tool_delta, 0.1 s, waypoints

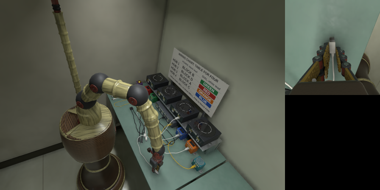R 171 1143 478, 4 100 -4, -75 1 -66, 15. Base. Camera 1164, 4 65 76, 100 -7 0

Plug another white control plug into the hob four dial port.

R502497480500500501485 B500499500
